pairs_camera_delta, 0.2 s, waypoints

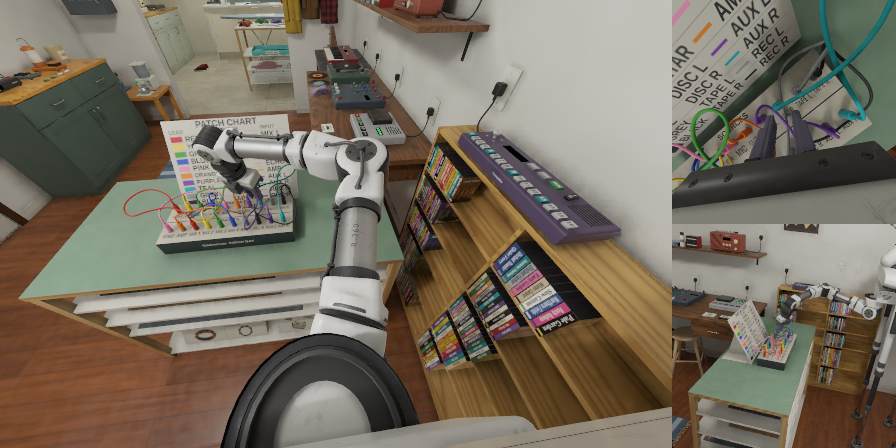R -259 -92 719, 12 41 90, 94 25 -24, 23. Base. Camera 1358, 0 -66 -75

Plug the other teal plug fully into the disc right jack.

position x=-1 y=+0 z=-2 rotation rx=-0.5 ry=+1.5 rz=+1.7 | base forward=+0 left=+0 turn_left=+0.0
